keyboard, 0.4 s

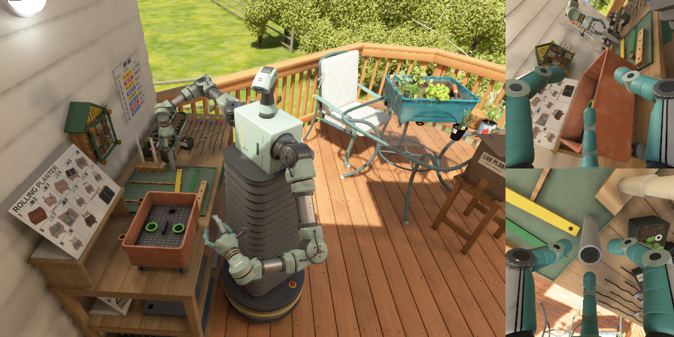R -494 1008 1507, 0 100 0, -12 0 99, 50, tips 0 -33 147, 28 16 147, -29 16 146. L -143 923 817, -49 0 87, 76 50 42, 67, tips 0 42 146, 36 -21 147, -36 -21 146. Base. Camera 1999, 0 61 79, 100 -1 0

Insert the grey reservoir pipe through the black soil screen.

R> f10 x17 thumb 0 8 0 index -6 -4 0 middle 5 -3 0
